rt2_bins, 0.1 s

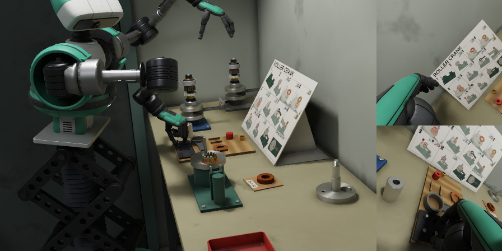R 330 101 31, 3 0 -100, 100 -3 3, 6, tips 15 32 124, 15 62 125, 6 43 74, -10 40 66, -21 39 59. L 480 294 384, 0 -1 -100, -100 1 0, 96, tips 15 12 123, 21 -106 124, 4 -106 125, -13 -107 122, -28 -104 102. Base. Camera 581 -1564 660, -12 94 -32, 99 10 -8

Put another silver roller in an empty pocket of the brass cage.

0 128 127 128 128 128 128 237 128 128 128 128 128 128 128 128 128 128 128 128 128 128 128 128 128 128 128 128 128 0 128 128 128 128 128 128 128 128 128 128 128 128 128 128 128 128 128 128
